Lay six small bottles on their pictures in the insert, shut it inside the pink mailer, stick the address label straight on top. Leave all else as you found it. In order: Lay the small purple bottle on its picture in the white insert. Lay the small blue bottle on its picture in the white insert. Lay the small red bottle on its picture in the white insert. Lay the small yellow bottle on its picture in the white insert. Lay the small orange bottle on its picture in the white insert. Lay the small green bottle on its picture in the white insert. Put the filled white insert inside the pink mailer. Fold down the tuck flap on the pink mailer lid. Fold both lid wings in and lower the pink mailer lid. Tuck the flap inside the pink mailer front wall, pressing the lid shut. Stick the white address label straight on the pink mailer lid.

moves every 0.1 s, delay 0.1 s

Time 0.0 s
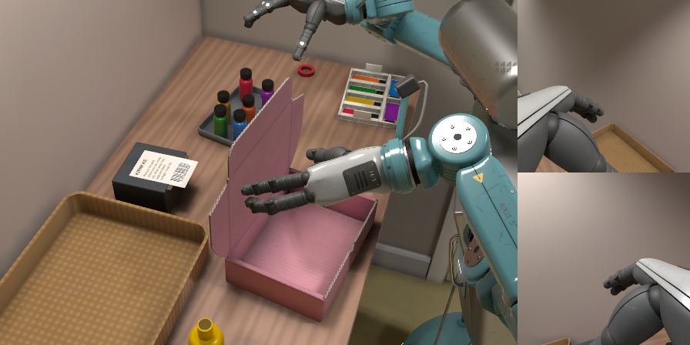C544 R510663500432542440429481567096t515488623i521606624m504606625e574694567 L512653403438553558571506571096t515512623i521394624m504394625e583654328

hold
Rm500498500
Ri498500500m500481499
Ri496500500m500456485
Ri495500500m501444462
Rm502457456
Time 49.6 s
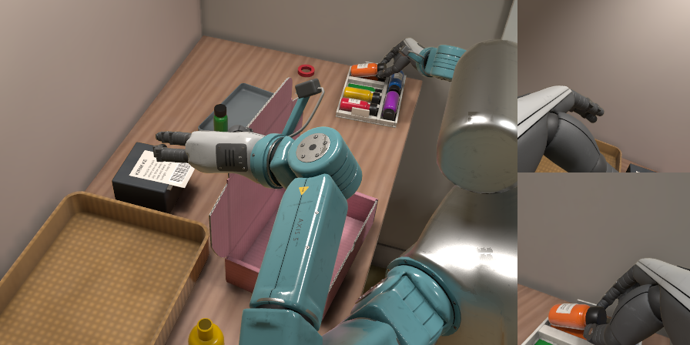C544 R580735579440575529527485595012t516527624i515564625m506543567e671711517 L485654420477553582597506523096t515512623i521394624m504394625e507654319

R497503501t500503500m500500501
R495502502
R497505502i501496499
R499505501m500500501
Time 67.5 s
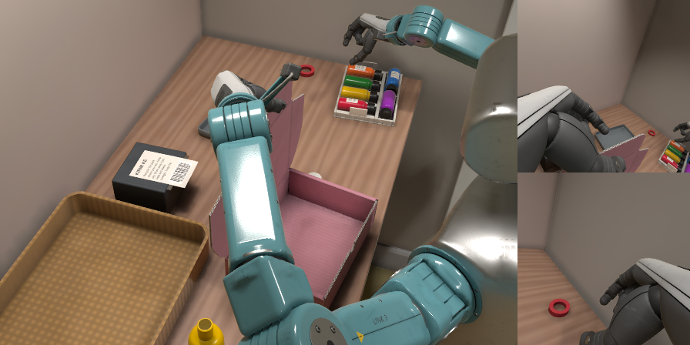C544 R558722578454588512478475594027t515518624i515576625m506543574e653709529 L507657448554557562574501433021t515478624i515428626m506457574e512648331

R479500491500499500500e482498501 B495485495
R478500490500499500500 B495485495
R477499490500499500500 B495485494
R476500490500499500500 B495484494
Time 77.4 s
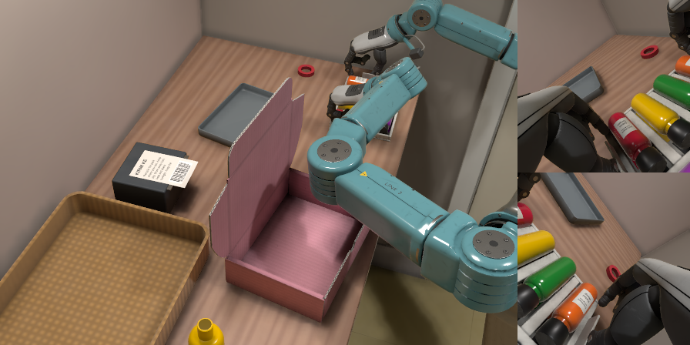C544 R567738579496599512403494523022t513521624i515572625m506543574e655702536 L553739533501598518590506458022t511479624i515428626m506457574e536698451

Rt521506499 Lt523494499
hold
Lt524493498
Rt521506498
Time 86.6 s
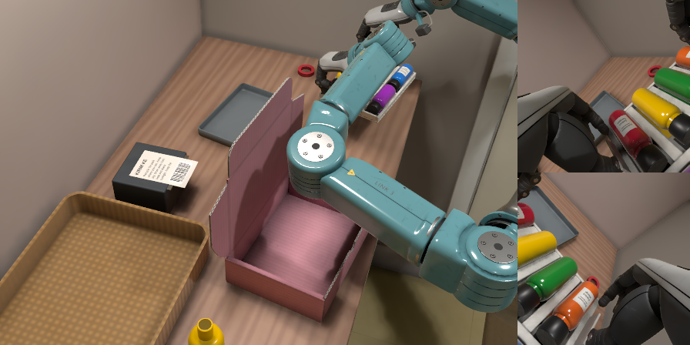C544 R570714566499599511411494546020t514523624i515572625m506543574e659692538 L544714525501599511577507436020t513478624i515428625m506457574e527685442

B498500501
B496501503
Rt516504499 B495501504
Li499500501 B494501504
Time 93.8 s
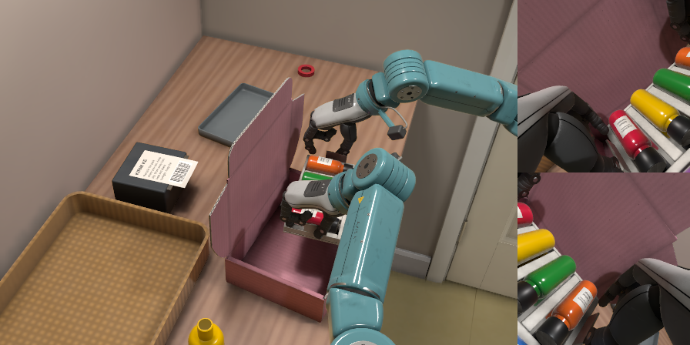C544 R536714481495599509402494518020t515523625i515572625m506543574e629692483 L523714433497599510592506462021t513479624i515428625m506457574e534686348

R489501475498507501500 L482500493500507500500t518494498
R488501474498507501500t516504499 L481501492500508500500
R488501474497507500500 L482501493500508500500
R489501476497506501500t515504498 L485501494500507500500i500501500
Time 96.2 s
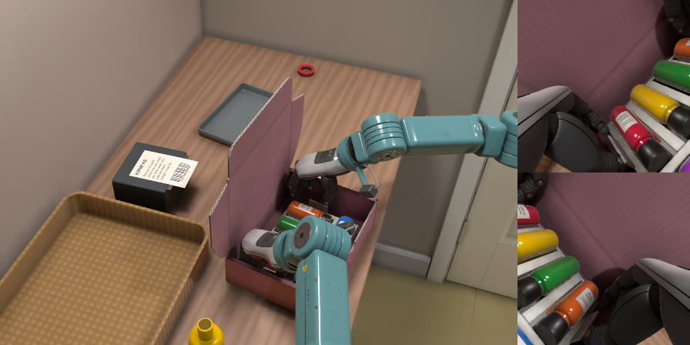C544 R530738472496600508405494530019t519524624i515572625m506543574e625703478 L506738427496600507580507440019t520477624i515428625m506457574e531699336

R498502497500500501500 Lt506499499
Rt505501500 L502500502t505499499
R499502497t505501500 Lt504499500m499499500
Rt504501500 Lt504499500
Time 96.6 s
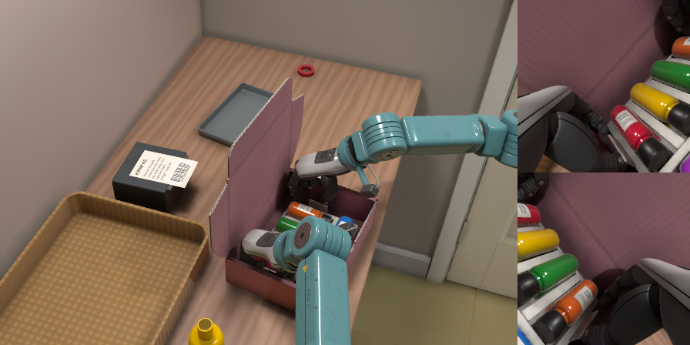C544 R529738472496600508405493529020t520523624i515572625m506543574e625703478 L506738427496600506579507440019t520477624i515428625m506457574e531699336

Rt503500500 L502500502t503500500
Rt502500500 Lt502500500m500500501
R499502497t501500500 Lt502501500
Rt501500500 Lt501501501
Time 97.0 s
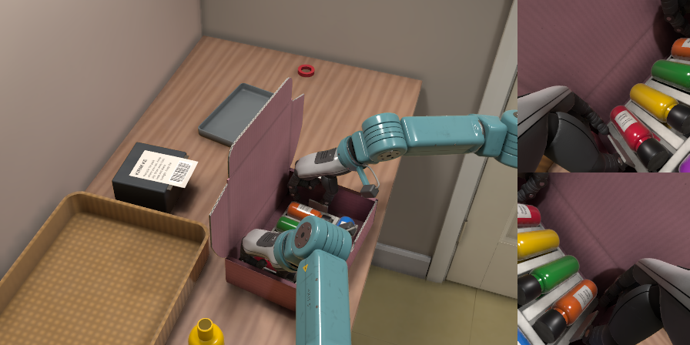C544 R529738472495600508405493529020t519523624i515572625m506543574e625703478 L506738427496600506580507440020t519477624i515428625m506456574e531699336

Rt501499500 Lt501501501i500500501
Rt501499500 Lt500501501
Rt501499500
Rt501499500 Lt500501500
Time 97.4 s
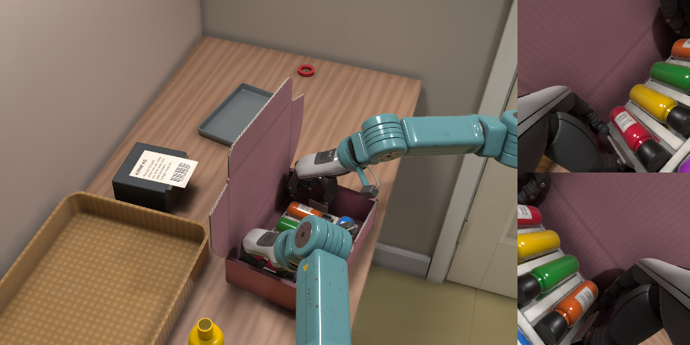C544 R529738472495600508405493530020t517523624i515572625m506543574e625703478 L506738427496600506580507440020t518477625i515428626m506456575e531699336

Rt500499500 Li500500499
Lt500502500
Rt500499501 Lt500502500
Lt500502500
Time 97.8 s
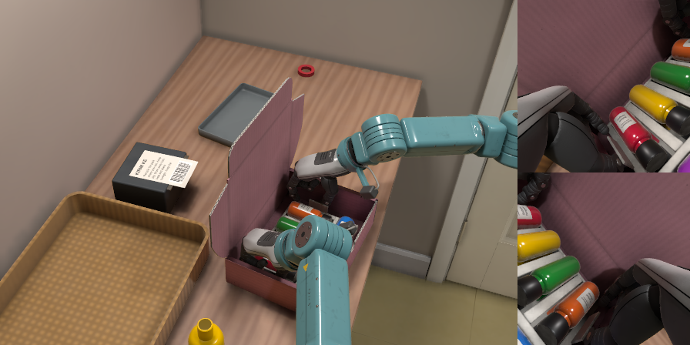C544 R529738472495600508405493530021t516522624i515572625m506543574e625703478 L507738428496600506580507440020t516477625i515428625m506456575e531699336

Rt501498501 Lt500502500
Rt501499500 Lt500502500
hold
Lt500502500
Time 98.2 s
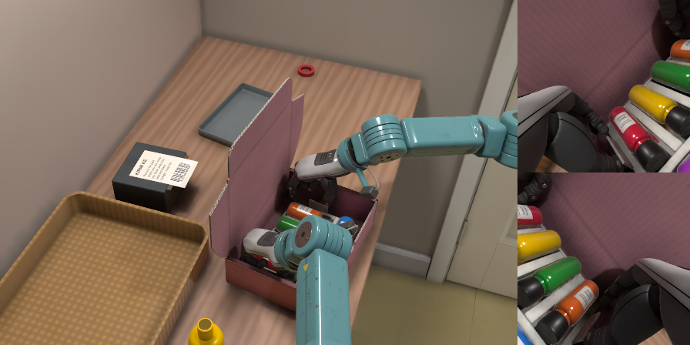C544 R529738472495600508405493530021t515522625i515572625m506543574e625704478 L507738428496600506580507440021t516478624i515428625m506456575e531699336

Lt499501500
Rt500499500
Rt500497500i499502500 Lt499503500i499498500
R501500501502498499500t500496500i500502500 L499500498499503501500t500502500i500498500
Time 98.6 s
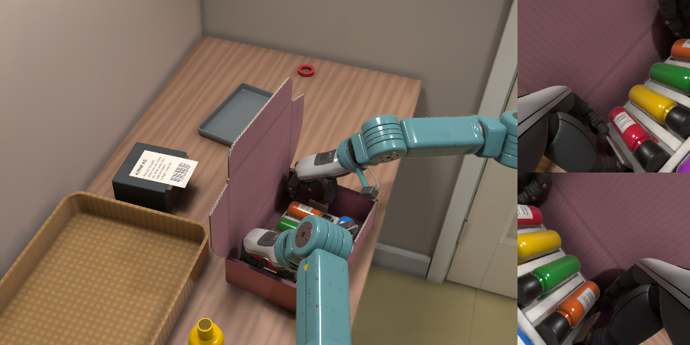C544 R529738472495600508405493530021t515522625i515572625m506543574e625704478 L507738428496600506580507440022t515479624i515428625m506456575e531699336

R502499503503495499500t500496500 L498499497497505502500
R502497504503495499500t500498500 L498498497498505502500
R502496503501497500500t500501500 L499496498499503501500
R501491500500498500500t500501500 L499490498500502500500m500500499
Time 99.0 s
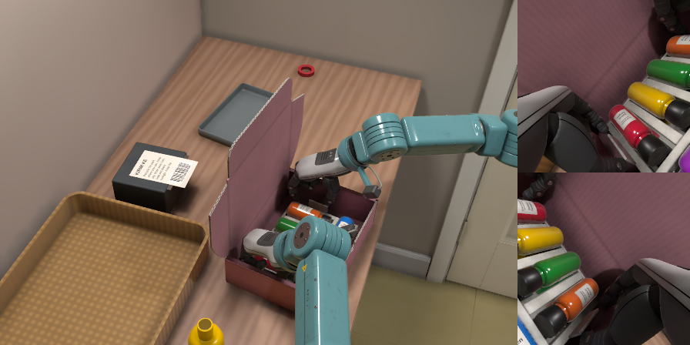C544 R530738473496599511403493525026t515518625i515574625m506543574e625703479 L506738427495600504576507436025t516481624i516426625m506456575e531698336

R500484500 L500482499
R500475500499501500500 L500474500501499499500t498500500
R500468500497503501500t498500500 L500469500502497498500e499483501
R500467500497503501500 L500471500502497498500
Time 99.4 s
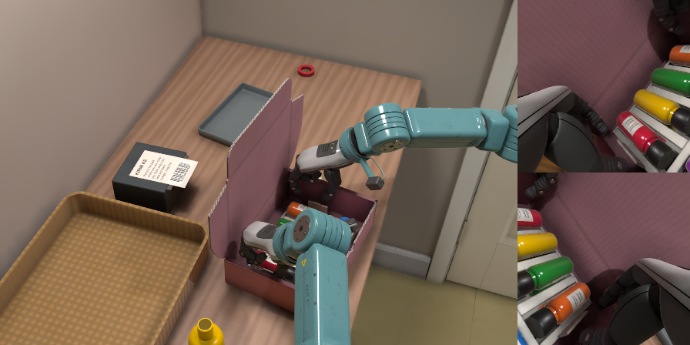C544 R530732473496599511403493524024t516519625i515574625m506543574e625700479 L506731426495600505576507435024t516481624i516426625m506456574e530695335

R499468500 L500478500
R499462497498501502500 L507483498502499499500t501500500
R500454493496502505500e500478500 L517485495504498500500
R501448490495502508500 L525489493505497500500
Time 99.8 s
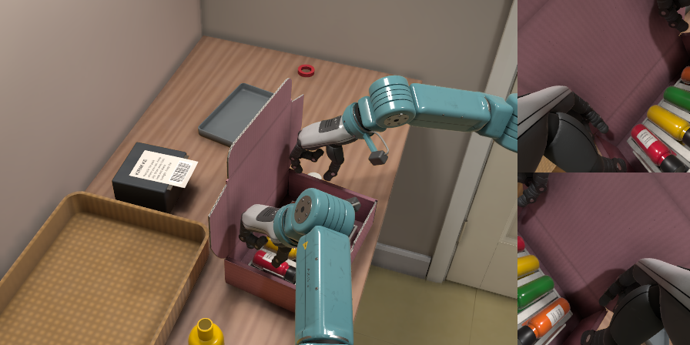C544 R530717472494600507404492527024t515519625i515574625m506543574e623694479 L507721426497600507578507437025t515481624i516426625m506456574e530690335

R501447488495502508500 L529495492505496500500
R500448488495502508500 L530500492505496500500
R499449487494503508500 L530501491505497500500
R500448486494503508500 L531501491505497500500
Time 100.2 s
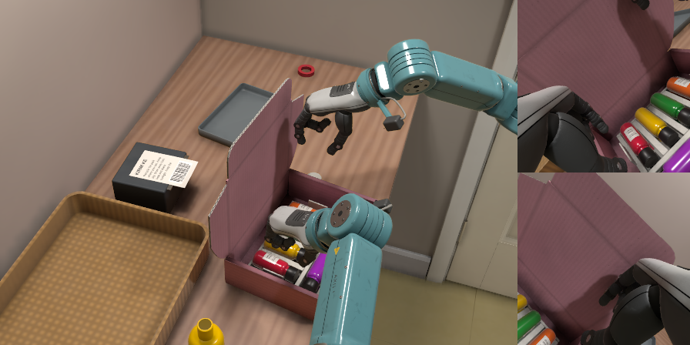C544 R530695467483599500406484531024t515519625i515574625m506543574e623685478 L518718423496599515581512442025t515481624i516426625m506456574e530691331

R500449487495502508500 L531503492505497500500e500502497
R495449488495502508500 L530505492505496500500
R489452490495502508500e492473485 L528509492504496500500
R475466496495502508500 L522517493504497500500
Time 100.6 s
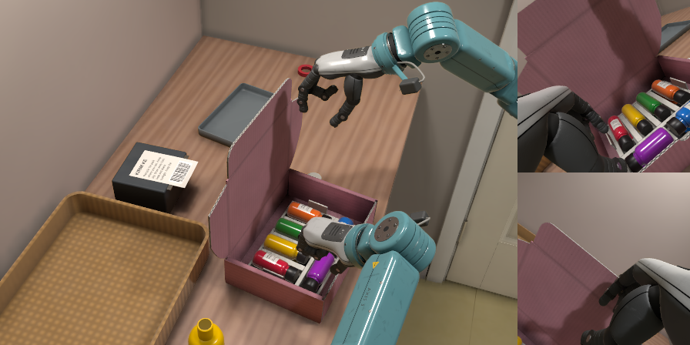C544 R528673462471596493410476536024t515519625i515574625m506543574e621676474 L531719420494597522583517447025t515481624i516426625m506456574e529692329

R461484504495503508500 L516523495505497500500
R459499508494503508500 L509524496505497499500
R467504508495502508500 L505520497505497500500
R480505506497502506500 L503512499503498500500
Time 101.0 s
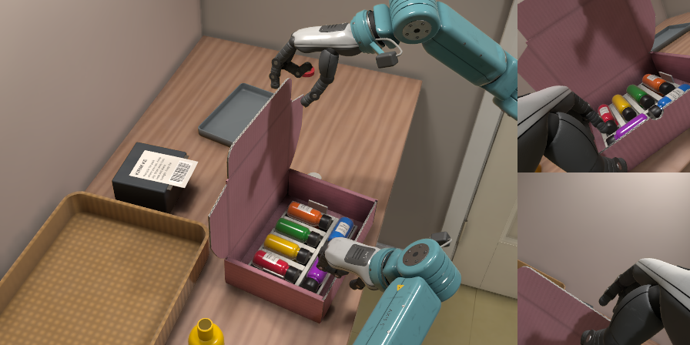C544 R515664462461591487414469541024t515520625i515574625m506543574e614669465 L538728417493596528586520453025t515481624i516426625m506456574e530699328

L501505500
hold
hold
R500500501
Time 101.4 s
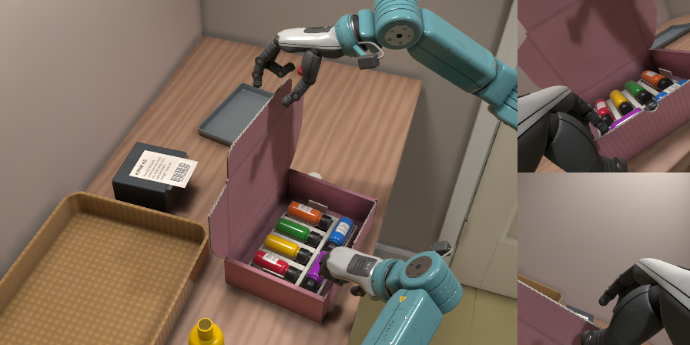C544 R509665463456589485416466543024t515520625i515574625m506543574e612670463 L539731417493595531587521455025t515481624i516426625m506456574e530702327

hold
hold
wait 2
R500500499
hold
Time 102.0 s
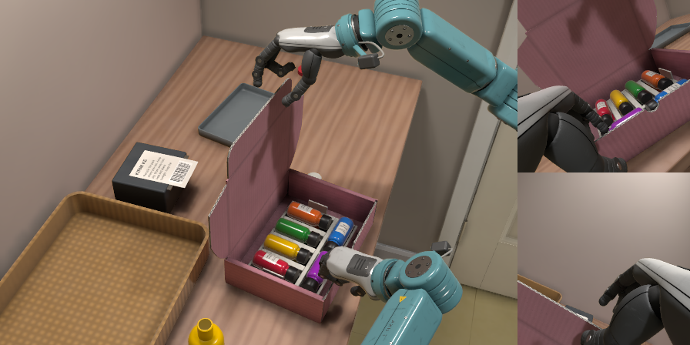C544 R509665463456589485417466543024t515520625i515574625m506543574e612670463 L539731417493595531587521455025t515481624i516426625m506456574e530702327

hold
hold
R499503500t500505500i499496500 L501501499
R499507499 L502502498
R499510499t500505500i500496500 L503503497500499500500
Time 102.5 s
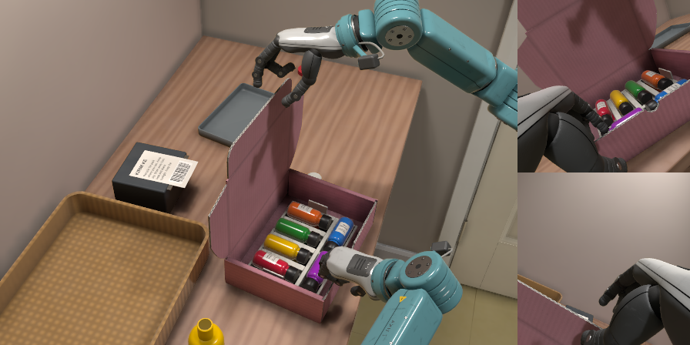C544 R509665463456589485417466543023t515520625i515574625m506543574e612670463 L539731417493595531587521455025t515481624i516426625m506456574e530702327

R499510500t500505500i500495500 L503503498
R499509500t500505500 L503503498
R499509499500499500500t500505500i500496500 L502502498
R499509499t500505500i500495500 L501501498
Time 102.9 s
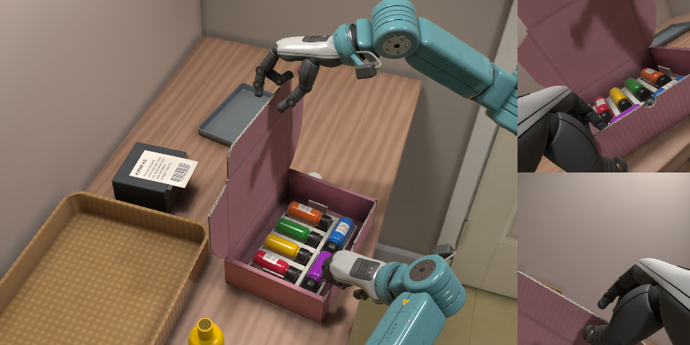C544 R509669463456589485417466543014t515527625i515568625m506543574e613673464 L540732416492595531587521456025t515481624i516426625m506456574e530702327

R499509500t500504500
Rt500504500i500495500
R500502500t500505500i501495500
Rt500505500i501495500
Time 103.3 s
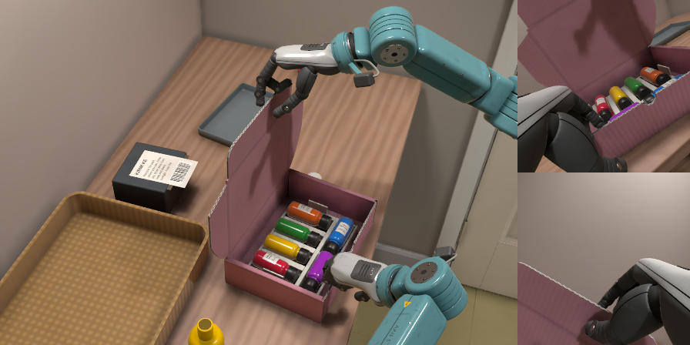C544 R508673462456589485416466542007t515532625i515563625m506543574e613676465 L541732416492595531587521456025t515481624i516426625m506456574e530703326

Rt500505500i501495500
Rt500505500i500495500
R501500500500500501500t500505500i500495500
R505500498502500505500t499505500i500495500
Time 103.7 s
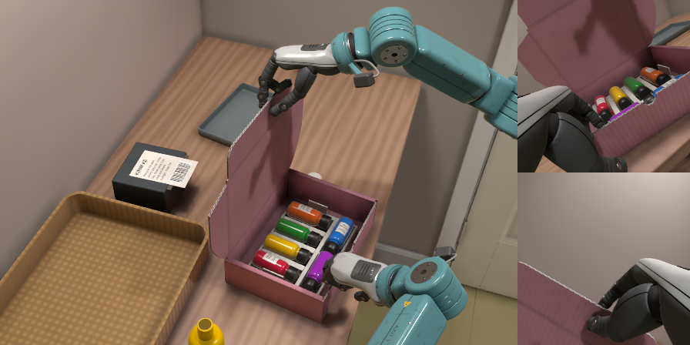C544 R508673462456589485416466542000t515538625i516557626m506543574e613676465 L541732416492595531587521456025t515481624i516426625m506456574e530703326

R511502495505500510500t500502500i501497500
R515504493507500514500t501511496i502490496m500500498e521525528
R517507492508500516500t502520491i504480491m500500497e523526527
R513510493509500517500t503526488i505475487m500500497
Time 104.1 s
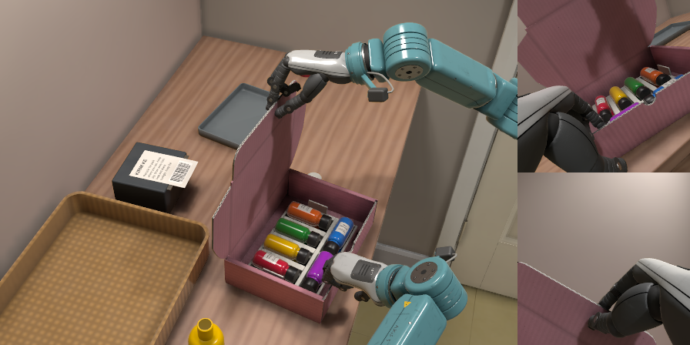C544 R512673461445583491422453540000t516540625i516555626m506543574e618683473 L541732416492595531587521456025t515481624i516426625m506456574e530703326

R508513496508500517500m500500497
R504517498508500516500t502524489i505474487m500500497 L500501500
R502521499508500515500i505474488m500500497
R501525500507500513500t501522490m500500497
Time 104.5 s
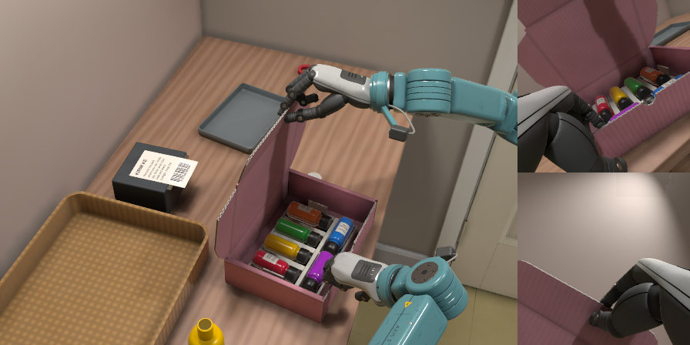C544 R516675459426567500437430533000t516544624i516556625m506544570e625694480 L541732416492595531587521456025t515481624i516426625m506456574e530703326

R499529500506500511500t502522489m500500497 L499501501
R496531502505500509500
R494529503504500507500m500500497
R495520502
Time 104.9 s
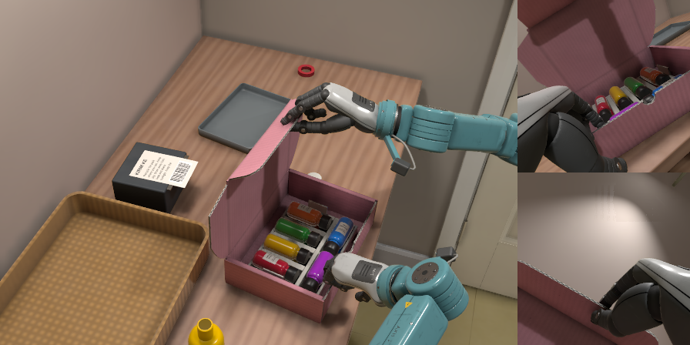C544 R517680458414551506451416525000t516545623i516557626m506544567e629708480 L541732416492595531587521456025t515481624i515425625m506456574e530703326

Rt503524488i505474487m500500497
hold
Rt504524488i505476488m500501498
hold
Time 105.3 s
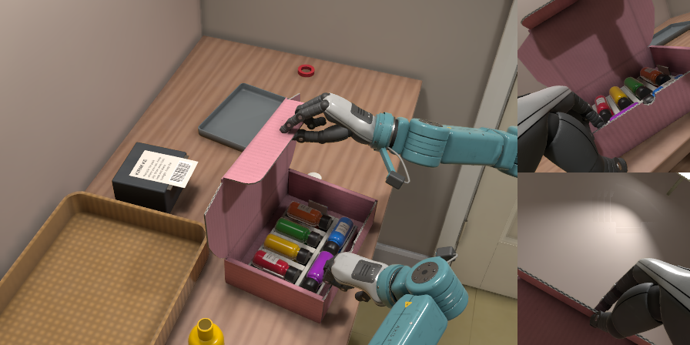C544 R517683458412547507455413523000t515543624i516555625m507544563e630713479 L541732416492595531587521456025t515481624i515426625m506456574e530703326

hold
hold
L499501501
hold
hold
Rt505525488i505476489
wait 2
R498505501499501496500t502513495i502488496 L494498502
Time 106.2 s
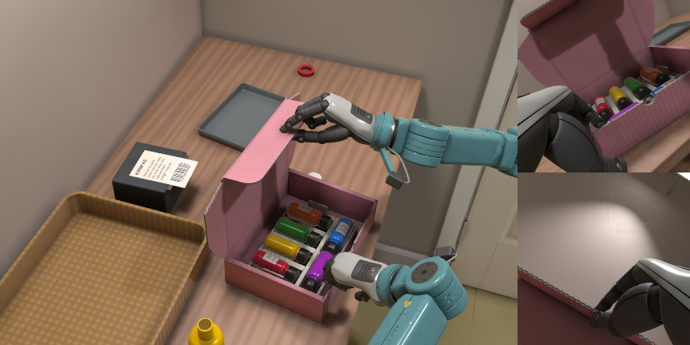C544 R517683458412547507455413523000t515543624i516555625m507545563e630713479 L541732416492595531587521456025t515481624i516426625m506456574e530703326

R499502501498501494500t499500500i500499500e498488503 L490492504500501500500e498491498
R498498501496501492500t500499500i500501500 L489478504e497483500
R499494501496501491500t500499500i500501500 L490467503e498480502
R499493501496501492500t501498499i500502499 L488470500
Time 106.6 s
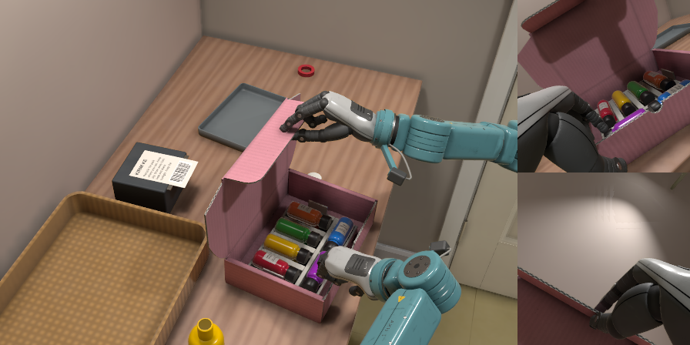C544 R517683458415552506451416525000t514541624i516557626m507545563e629709480 L538728417493595531587521455025t515481624i516426625m506456574e530699326

R499493501497500493500i500502500 L483481495
R499496500498500494500t500489500i499508499m500499504 L476485491500501503500
R502495499498500495500t500484501i499514499 L470483488501502506500
R515489493497500495500t500482501i499519498m500499508 L468481487501503507500
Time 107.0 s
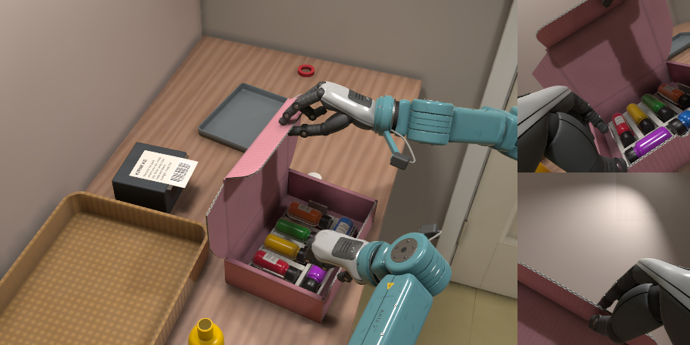C544 R517680458420560504443423529000t515538623i516562626m507545563e628702480 L531718415491595531586523454025t515481624i516426625m506456574e529694322

R527482489497500495500i500517498e507483508 L468481486501503507500
R527488500498500496500t500493500i500505500m500500506e514488512 L468480487501503507500
R522499518i500497501m500500504e522497515 L468481487501503507500
R521507535502499497500i500494502 L467482487501503507500
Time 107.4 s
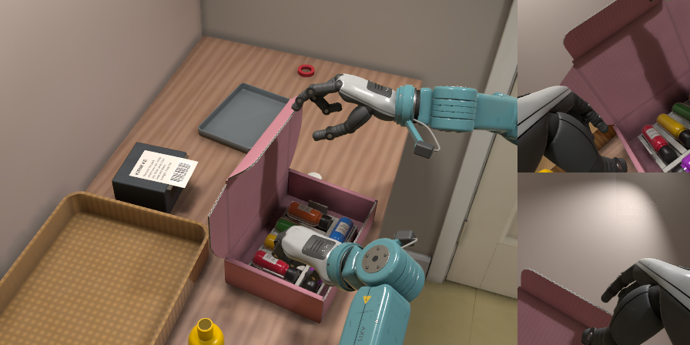C544 R526675456424565502439428532026t515521624i515581624m507543571e631697484 L517710410483593533581532451025t515481624i516426625m506456574e529692312

R525508544504498496500 L467481487501503507500e504493480
R527509549504498495500i500498500 L467481489501503507500e504493483
R525511550504498494500 L466482492501503507500
R516515551504498494500 L464484496501503508500
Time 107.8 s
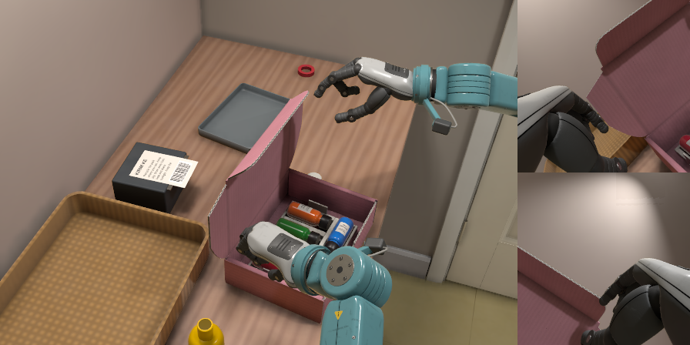C544 R536678473427569503435430528025t515520624i515575626m507543574e646697491 L503702405476590535575540448025t515481624i516426625m506456574e531689305

R504518551504498494500 L463487500501503508500
R489522549504498494500 L464490507501503507500
R476522543505498494500 L465493514501503507500
R462523530505498494500 L469498522501503507500
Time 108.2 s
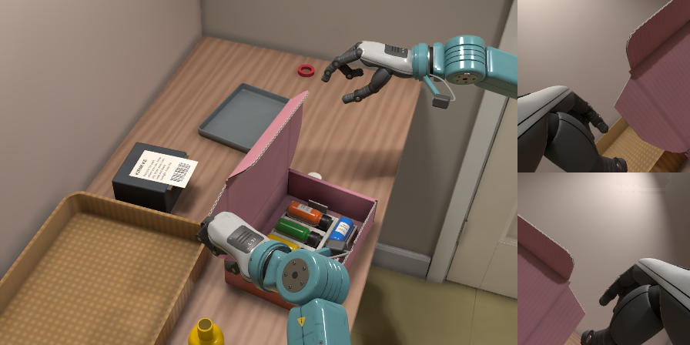C544 R539686494434575505428434522025t515520624i515575625m507543574e654695494 L487695405468587537568549445025t515481624i516426625m506456574e531688305

R455520517505499495500 L474503527501503507500
R457516505505499495500 L481504525501503508500e497502521
R466510498505498495500 L487504520501503507500
R480505496 L494501511501502505500
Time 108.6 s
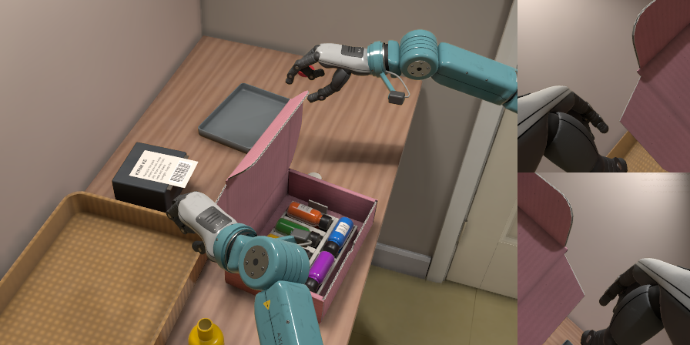C544 R523694503440579508422439516025t515520624i515575625m507543574e639693488 L476696415461583540560556443025t515481624i516426625m506456574e529689315

R493501498501500499500 L498501504
hold
hold
hold
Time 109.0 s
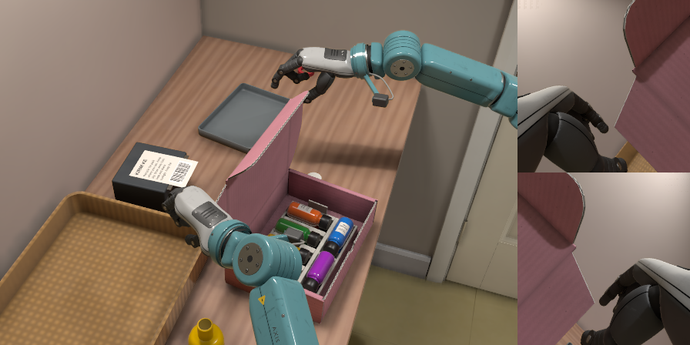C544 R518695502442581510420441513025t515520624i515575625m507543574e633692485 L474696418458581541557559442025t515481624i516426625m506456574e529690317

R499501491 L507500506
R499501483e502498502 L514500510
R506501481 L520501506
R515502484 L522503497
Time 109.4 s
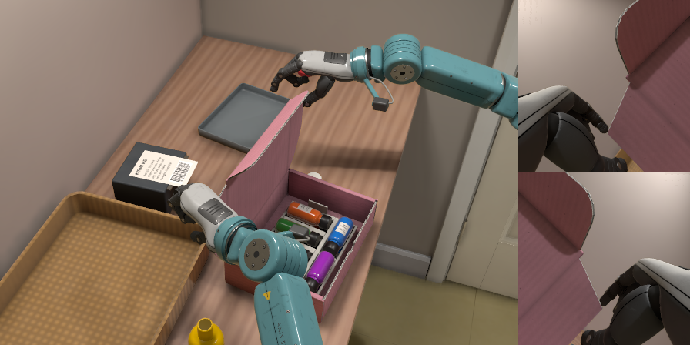C544 R517696499442581510420441513025t515520624i515575625m507543574e634692486 L477696420458581541557559442025t515481624i516426625m506456574e529690318

R522505484 L525505491
R523507484 L526507490
R520508484t503499500 L524508493t501500500
R515509484t504499500 L521509496e501502493
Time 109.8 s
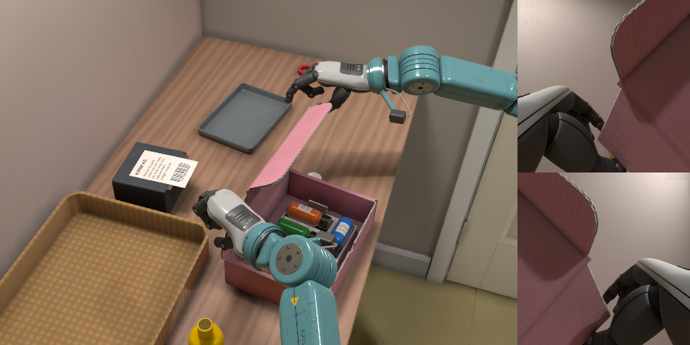C544 R525697493442581510421441513024t512520624i515575625m507543574e642695490 L487697418458581541557559442024t514480624i516426625m506456574e529692313

R509506485500503499500t506499500 L517506501500496499500
R503503486499507499500t507500501 L512503505501493499500t505501500
R498500487495507499500t509501501 L509501508502493496500
R496500488490505499500t510502501 L507500509504495492500t509500500
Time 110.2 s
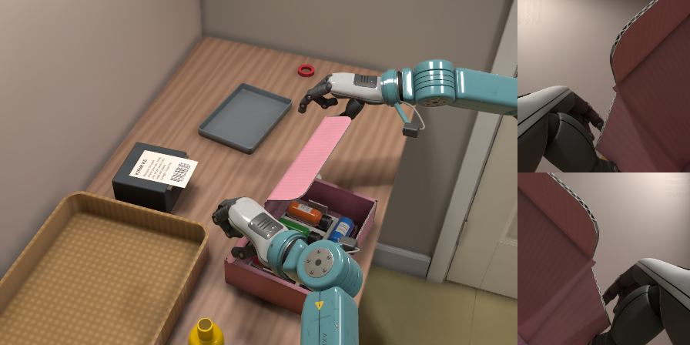C544 R530699488443581513421442517027t510517624i515575625m507543574e645697491 L493700416456581539560559445025t509481624i516426625m506456574e529693313

R495501490488502498500t510503500 L505501510505498488500t509500501
R494503490486499497500 L505503510506501487500t509500501
R494504489486494498500t506502500 L506505511507506487500t508499501
R495506487486490499500 L508506512507510488500
